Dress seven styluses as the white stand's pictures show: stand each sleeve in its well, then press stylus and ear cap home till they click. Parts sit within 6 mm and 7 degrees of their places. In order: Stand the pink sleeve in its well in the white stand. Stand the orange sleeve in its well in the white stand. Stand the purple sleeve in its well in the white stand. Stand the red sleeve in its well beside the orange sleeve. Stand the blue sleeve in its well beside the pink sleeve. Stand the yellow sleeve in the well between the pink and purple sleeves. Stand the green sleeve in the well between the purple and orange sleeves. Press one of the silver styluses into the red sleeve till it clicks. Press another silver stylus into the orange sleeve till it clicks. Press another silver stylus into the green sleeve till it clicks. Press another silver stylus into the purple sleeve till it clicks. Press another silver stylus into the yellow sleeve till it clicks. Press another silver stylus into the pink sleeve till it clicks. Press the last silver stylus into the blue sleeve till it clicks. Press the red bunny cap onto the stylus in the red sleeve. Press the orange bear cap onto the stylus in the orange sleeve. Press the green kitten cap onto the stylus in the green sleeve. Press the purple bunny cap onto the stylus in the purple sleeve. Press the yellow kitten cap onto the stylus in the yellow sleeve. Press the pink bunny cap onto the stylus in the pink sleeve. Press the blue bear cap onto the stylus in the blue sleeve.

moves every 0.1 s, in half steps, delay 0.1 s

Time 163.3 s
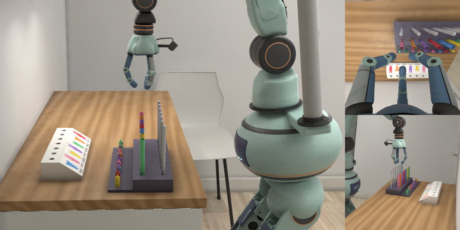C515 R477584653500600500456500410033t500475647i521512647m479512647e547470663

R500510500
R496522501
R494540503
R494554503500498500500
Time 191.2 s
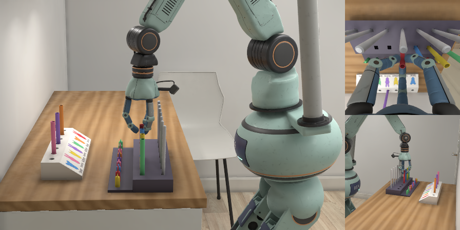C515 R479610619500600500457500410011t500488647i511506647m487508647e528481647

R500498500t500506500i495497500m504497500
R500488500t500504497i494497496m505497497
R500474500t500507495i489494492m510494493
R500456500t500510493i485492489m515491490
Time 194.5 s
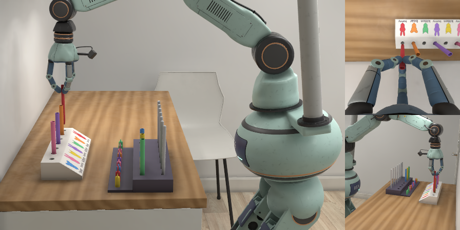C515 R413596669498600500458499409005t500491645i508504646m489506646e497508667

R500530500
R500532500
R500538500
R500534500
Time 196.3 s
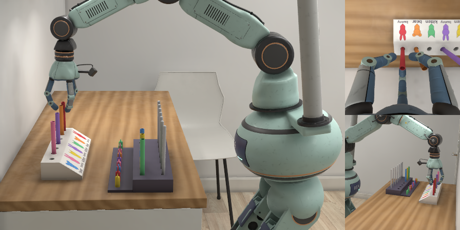C515 R413607669498600500458499409034t500476647i521512647m478513647e495511667

R500494500
R500482500
R500468500
R500454500
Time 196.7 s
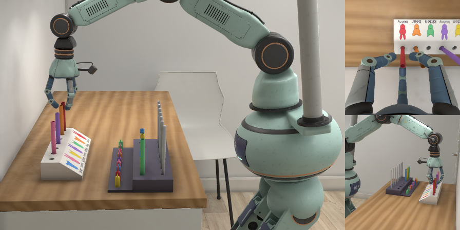C515 R413604669498600500458499409033t500476647i521512647m479513647e496510667

R514452488
R538460466
R559474445
R569486433
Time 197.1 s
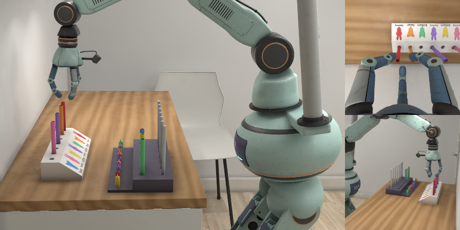C515 R420595662497600500458499409033t500476647i521512647m479513647e503500664

R575492430
R575494430
R575496430500500498500
R575496430
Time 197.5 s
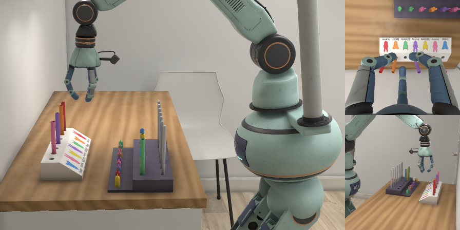C515 R435594649497600500458499409033t500476647i521512647m479513647e511491660

R575496430499500496500
R575496430
R575496430
R575494430
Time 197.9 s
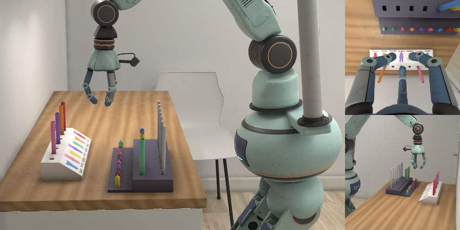C515 R454593632498600500458500409033t500476647i521512647m479513647e524482653

R573494431
R575494430499500496500
R575496430
R573500433
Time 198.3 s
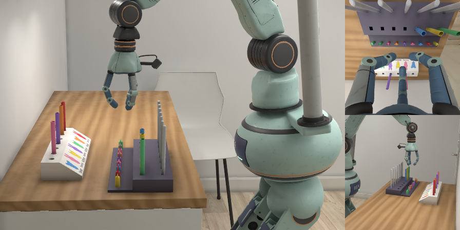C515 R468592619499600501457500410033t500476647i521512647m479513647e531479651

R560512443
R541534462
R521540481
R507530493
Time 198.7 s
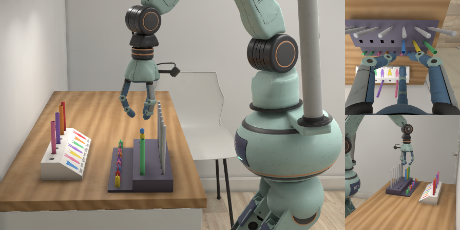C515 R480597608500600501457501410033t500476647i521512647m479513647e534478646

R500518498
hold
hold
R500500500
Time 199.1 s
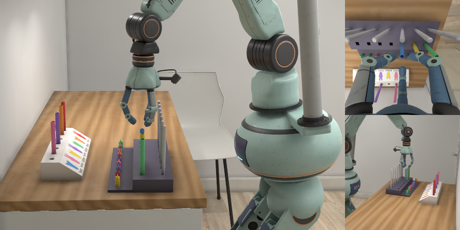C515 R480600608500600500457500410033t500476647i521512647m479513647e533479645

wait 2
R500516502t500505500i496497500m505497500
R498534502
R498540502t500505500i495497500m505497500
R500538500t500505500i495497500m505497500
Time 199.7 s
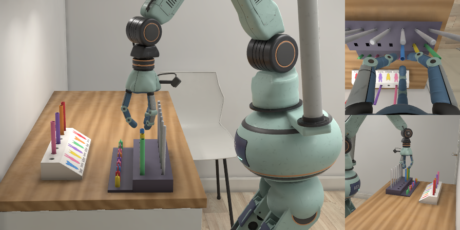C515 R480604608500600500457500410025t500480647i519510647m483510647e530481644

R500526500t500505500i495498500m505497500
R500514500t500505500i495497500m505497500
R500506500t500505500i495497500m505497500
Rt500505500i495497500m505497500
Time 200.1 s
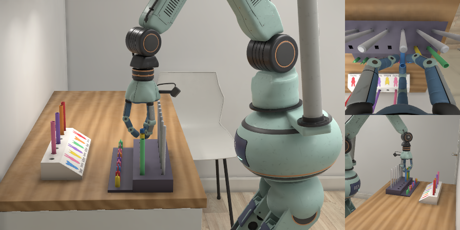C515 R480609608500600500457500410013t500485647i513508647m488507647e528483642

Rt500505500i495497500m505497500
R500498500t500502499i496498498m504497498
R500488500t500506496i491495494m509494494
R500474500t500510494i486492491m514492490
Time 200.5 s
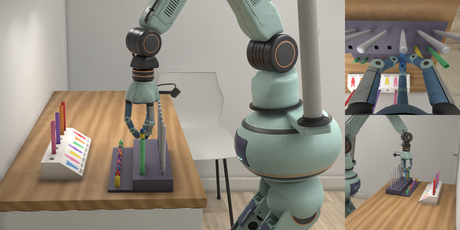C515 R480609608500600500457500410009t500488647i511506648m490506648e528482643

R500456500t500511494i486492491m515492490
R496444501i487493492
R477432497m513493492
R455430494t500509495i488495493
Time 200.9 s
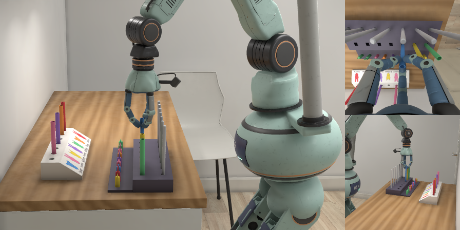C515 R479599608500600500458500409005t500489646i510504646m491505646e533479646

R426452491
R401476488
R391490488
R393492487m513492491
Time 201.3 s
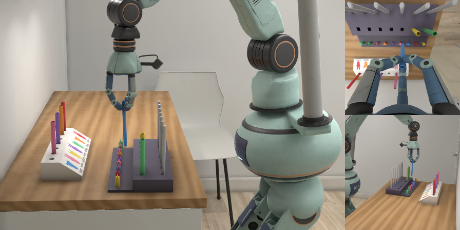C515 R461589606500600500457500409005t500490646i510504646m491506646e524485643

R395490487
R393488487
R391490486
R395492487
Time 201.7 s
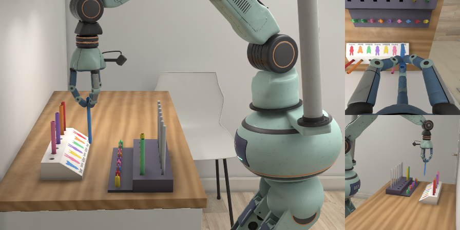C515 R438587602501600500458501409005t500490646i510504646m491506646e509499638

R409498489i488496494m513491492
R428508492
R457516494
R481518497
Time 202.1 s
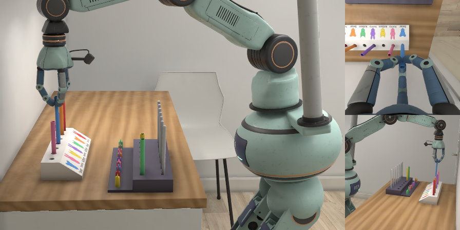C515 R420588600501600500457501410005t500490646i509505646m490505646e498517635

R494510499
hold
hold
hold
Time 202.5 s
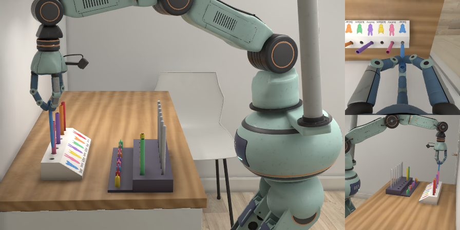C515 R418590600500600500457500409005t500490646i509505646m490505646e497518635

hold
R500512500499500504500
R500526500499500506500
R502534500
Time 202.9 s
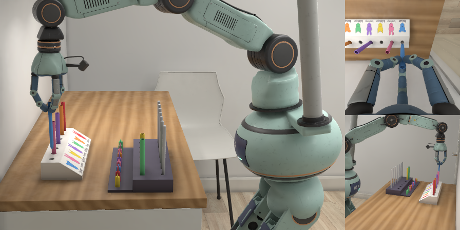C515 R418592600498600500457499409005t500490645i509505646m490505646e498516635

R500538500
R500534500
R500530500
R500532500
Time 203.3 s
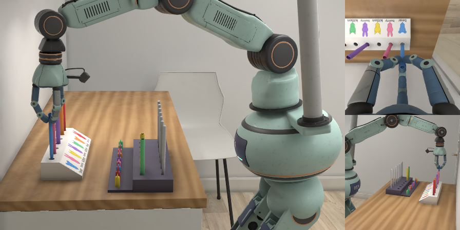C515 R419600600497600500458499409005t500490645i509505646m490505646e497518635

R500538500
R500534500
R500524500i488497494m514492491
R500512500
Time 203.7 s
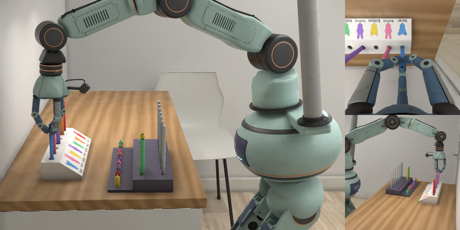C515 R418607600497600500457499409005t500490645i509505646m490505646e496520634

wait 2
Rt500504498i494498497m507496496
Rt500499500i500499500m501500500
R500500500t500498500i502501500m498501500
Rt500496500i504502500m497502500
R500500500t500490500i509506500m490505500
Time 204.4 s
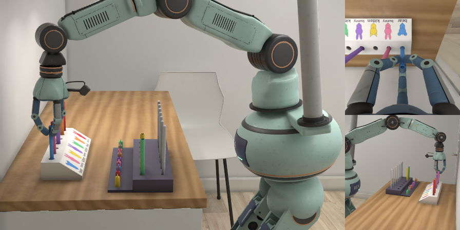C515 R419607600497600500457499410009t500488646i511506646m489507647e496520634

Rt500487500i511507500m488507499
Rt500491501i508505501m492505500
hold
hold
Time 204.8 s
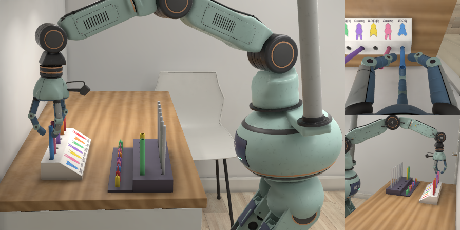C515 R419607600497600500457499409032t500476646i520512646m479512646e496520634

hold
R500494500
R500482500
R500468500
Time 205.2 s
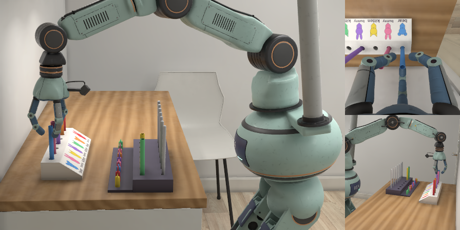C515 R418606600497600500457499410033t500476647i521512647m479513647e497519635

R500456500
R520452497
R556460496
R586472493
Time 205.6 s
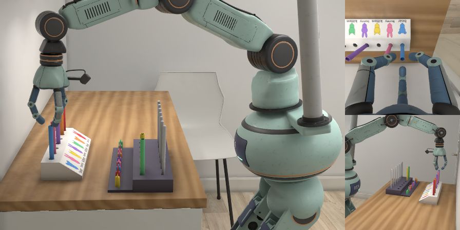C515 R422597600497600500458498409033t500476647i521512647m479513647e502510636

R602482493500500498500
R608490492
R608492492
R610492492501500496500
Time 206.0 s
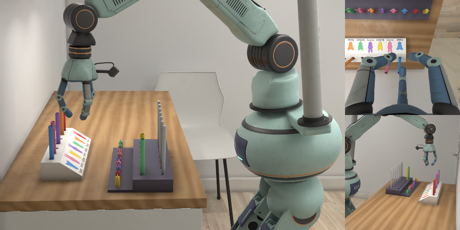C515 R444593598497600499457498409033t500476647i521512647m479513647e516492638

R608494492
R608494492
R608494492499500496500
R592506495
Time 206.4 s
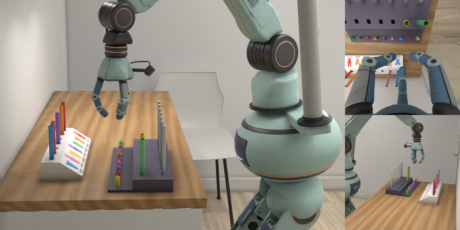C515 R468592597498600500457499410033t500476647i521512647m479513647e530482641

R566530496
R538540496
R514534498
R502520500
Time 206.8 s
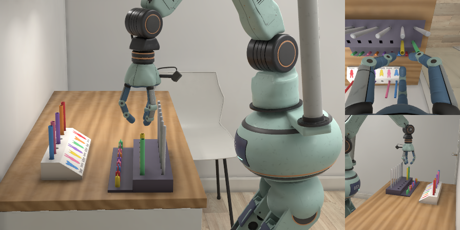C515 R481598596499600500457500410033t500476647i521512647m479513647e532481641

R498508500
R500502500
hold
hold
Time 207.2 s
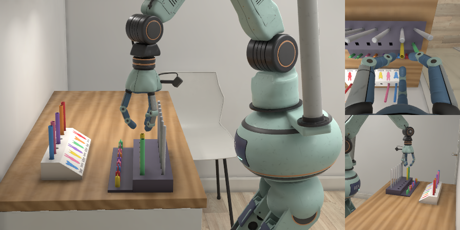C515 R481600596500600500457500410033t500476647i521512647m479513647e532481640

hold
R498516500t500505500i495497500m504497500
R498534502
R498542502t500505500m504497500
R498538502t500505500i495497500m504498500
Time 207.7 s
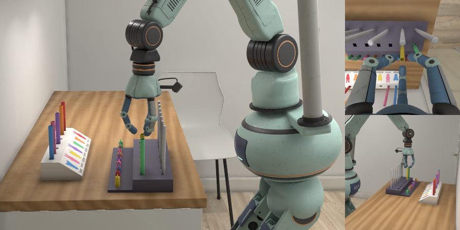C515 R481605596500600500457500410024t500480647i517510647m482510647e529483638

R500528502t500505500i495497500m504498500
R500516500t500505500i495497500m504498500
Rt500505500i495497500m504497500
Rt500505500i495497500m504497500
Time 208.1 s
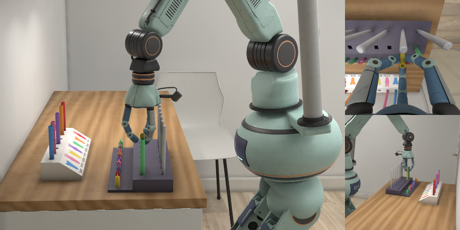C515 R481610597500600500457500410013t500486647i512507647m486508647e527485637

Rt500505500i495497500m505497500
R500498500t500501500m501500500
R500488500t500504498i494496496m506497497
R500474500t500508495i489494492m511494493
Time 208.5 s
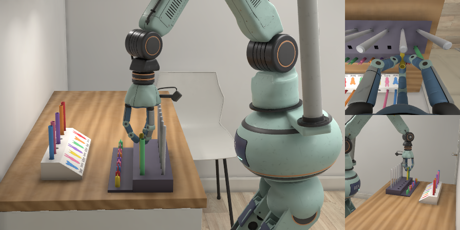C515 R481608597500600500457500410009t500488647i509505648m487507647e527485637

R500456500t500511494i486492490m515492491
R498444502
R481434509
R460430516i488494493
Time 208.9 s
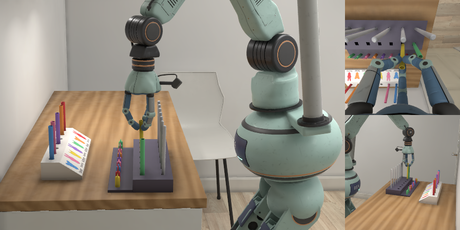C515 R480599597500600500457500409005t500490646i508504646m489506646e531481640

R433450528i488495493m513492492
R414478537
R405490540
R403492540
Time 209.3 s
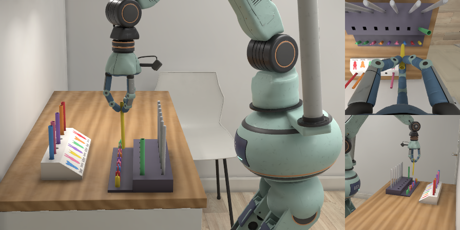C515 R465590603500600499457500410005t500490646i508504646m489506646e529482643

R405492540
R405490540
R403490540
R405492540
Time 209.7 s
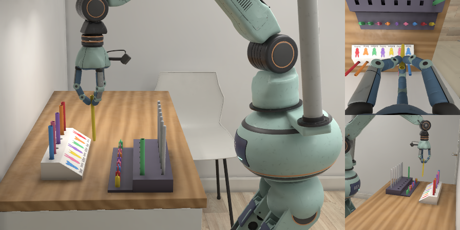C515 R440587613500600499457500409005t500490646i508504646m489506646e514492645

R407492540502498502500
R410492537
R424502531
R441510525
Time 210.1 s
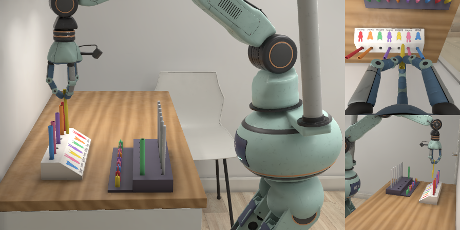C515 R421586621501600500458500409005t500490646i508504646m489506646e502505646

R466516515
R485518506
R496510501
R500504500
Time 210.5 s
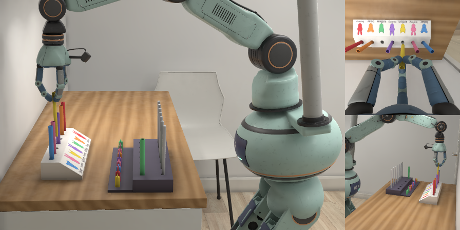C515 R416589623500600500458500409005t500490646i508504646m489506646e498510646

Ri488496493m513492492
hold
hold
R502512500500500502500
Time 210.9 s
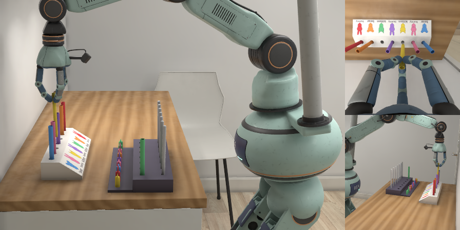C515 R416589623500600500458500409005t500490646i507504646m489506646e498510646

R504526499501500504500
R504536499501500504500
R502538500
R500534500
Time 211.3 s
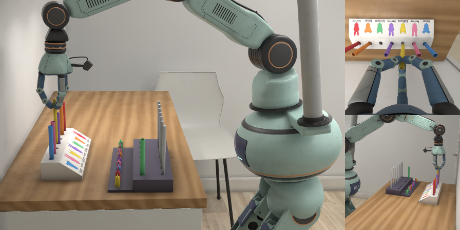C515 R417597623497600501458499409005t500490646i507504646m489506646e499510646

R500530500
R500534500
R500538500
R500532500
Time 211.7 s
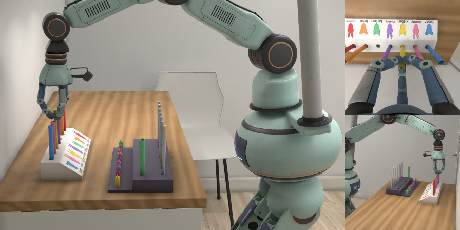C515 R417604623497600501458499409005t500490646i507504646m489506646e497512646

R500524500
R500512500
Ri489496494m513491491
hold
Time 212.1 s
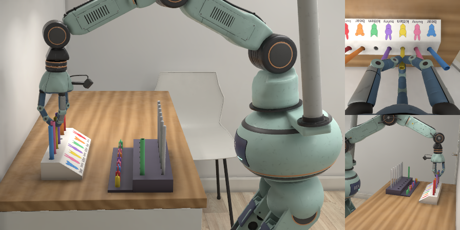C515 R417607623497600501458499409004t500491646i507504646m489506646e496513646

hold
Rt500505498i494498498m507496497
Rt500501500i500499500m500500501
Rt500498500i502501500m498501500
Rt500496500i503502500m497502500
Rt500489499i510506499m491505499
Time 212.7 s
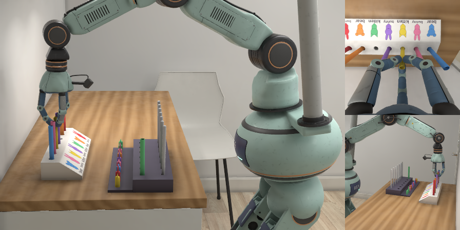C515 R417607623497600501458499409008t500489646i509505646m487507647e496513646

Rt500485500i513508500m489507500
Rt500489500i510506500m493505500
Rt500495501i506503501m498502501
hold
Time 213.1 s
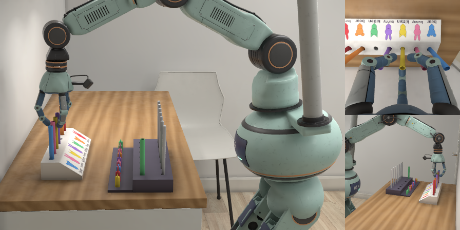C515 R417607623497600501458499409033t500475646i520512646m478512646e496513646

hold
R500492500
R500482500
R500468500
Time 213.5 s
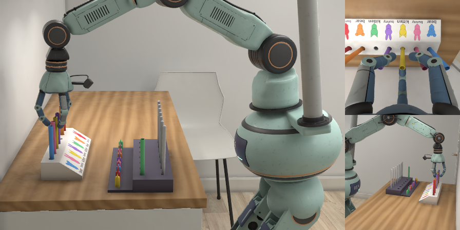C515 R417606623497600501458499409033t500475647i521512647m479512647e497513646

R500456500
R517454489
R548460471
R574472455
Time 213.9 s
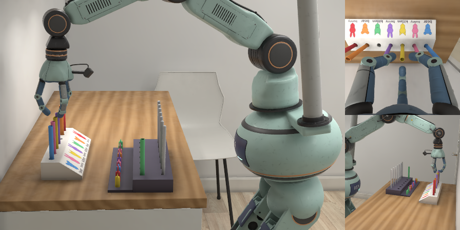C515 R420597621497600500458499409033t500475647i521512647m479512647e502505645

R589484447
R593492444500502498500
R595494442499502496500
R593494444
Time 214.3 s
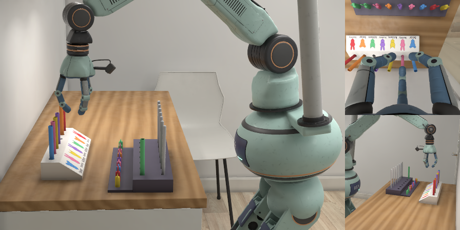C515 R439594610497600501458499409033t500475647i521512647m479512647e514493642

R595494444
R595494444499500496500
R595494442
R593494442
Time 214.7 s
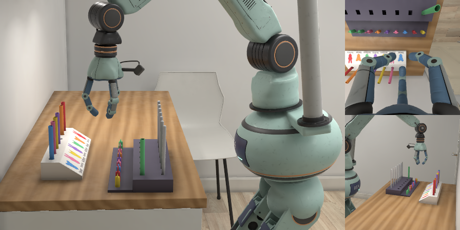C515 R460592598499600501457500409033t500475647i521512647m479512647e525486639

R593494444498502498500
R580508452
R558530465
R531540479
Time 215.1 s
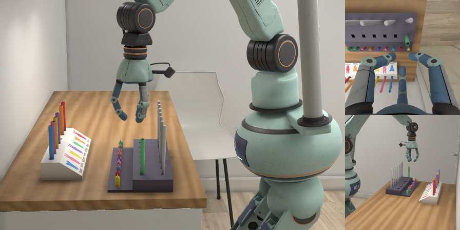C515 R479593586499600500457500410033t500475647i521512647m479512647e532483636

R513534492
R502522500
hold
hold
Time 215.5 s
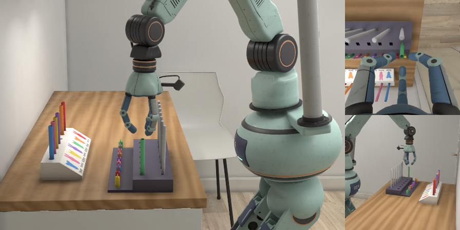C515 R482600585500600500457500410033t500475647i521512647m479512647e530484634

R500500500
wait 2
R498516500t500505500i496498500m505497500
R498534502
R498540502t500505500i496498500m505497500
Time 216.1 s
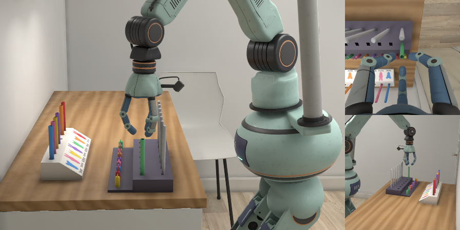C515 R482602585500600500457500410029t500477647i520511647m481511647e529485633

R498536500t500505500i496498500m505497500
R500526500t500505500i496498500m505497500
R502516500t500505500i496498500m505497500
Rt500505500i495497500m506497499
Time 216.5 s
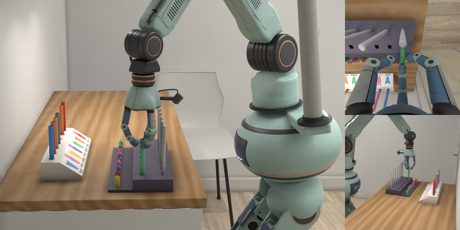C515 R482609585500600500457500410017t500484647i516509647m486508647e526488631

R500502500t500505500i496497500m506497499
Rt500505500i495497500m505497500
R500498500t500501499i499499499m501499499
R500488500t500505497i493496496m506496496
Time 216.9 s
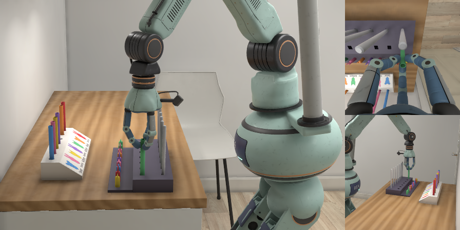C515 R482609585500600500457500410009t500488647i512507648m490506648e526488631

R500474500t500509495i488494493m511493492
R500456500t500511494i486492492m514492491
R498444502
R486434514
